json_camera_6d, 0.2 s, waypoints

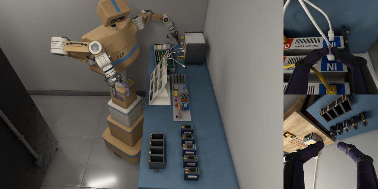R -94 14 1146, 47 83 29, 65 -55 52, 25, tips 0 -21 146, 0 21 146. L 401 -547 2140, 55 65 52, 11 -67 73, 1, tips 0 7 146, 0 -10 147. Base. Camera 1248, -6 -72 -69
{"right": {"position": [-0.094, 0.014, 1.146], "rotation": [-0.595, 0.061, 0.801, 0.648, -0.553, 0.524], "gripper": 0.025, "thumb": [0.000, -0.021, 0.146], "index": [0.000, 0.021, 0.146]}, "left": {"position": [0.401, -0.547, 2.140], "rotation": [-0.826, 0.349, 0.443, 0.107, -0.675, 0.730], "gripper": 0.001, "thumb": [0.000, 0.007, 0.146], "index": [0.000, -0.010, 0.147]}, "base": [0.000, 0.000, 0.000]}

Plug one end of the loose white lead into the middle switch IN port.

{"right": {"position": [-0.094, 0.014, 1.146], "rotation": [-0.596, 0.060, 0.800, 0.648, -0.552, 0.525], "gripper": 0.025, "thumb": [0.000, -0.021, 0.146], "index": [0.000, 0.021, 0.147]}, "left": {"position": [0.411, -0.548, 2.138], "rotation": [-0.819, 0.356, 0.450, 0.106, -0.676, 0.729], "gripper": 0.000, "thumb": [0.000, -0.018, 0.132], "index": [0.000, 0.027, 0.124]}, "base": [0.000, 0.000, -0.001]}
